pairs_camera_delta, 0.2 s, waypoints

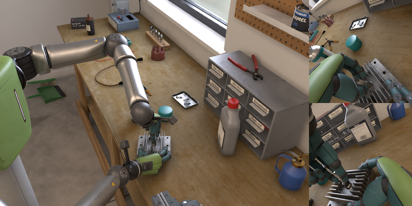R -5 181 1174, 4 -23 97, 100 1 -4, 79, tips 15 2 124, 24 96 126, 7 96 125, -10 43 56, -22 42 51. L -1 130 1190, 1 80 60, -23 58 -78, 16, tips 15 -32 124, 24 -63 125, 7 -62 126, -10 -40 66, -21 -39 59. Camera 887, -1 -80 -60

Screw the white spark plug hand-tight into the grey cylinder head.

R: position x=+0 y=+1 z=+0 rotation rx=-0.1 ry=-0.1 rz=+0.1 grip=-15 thumb thumb_x=+0 thumb_y=+11 thumb_z=+0 index index_x=-1 index_y=-7 index_z=+1 middle middle_x=-2 middle_y=-5 middle_z=+0 ring ring_x=+0 ring_y=-1 ring_z=+0 little little_x=+0 little_y=+0 little_z=+0 | L: position x=+0 y=-1 z=+0 rotation rx=+0.4 ry=-16.6 rz=-12.0 grip=+1 thumb thumb_x=+0 thumb_y=+0 thumb_z=+0 index index_x=+0 index_y=+0 index_z=+0 ring ring_x=+0 ring_y=+0 ring_z=+0 little little_x=+0 little_y=+0 little_z=+0
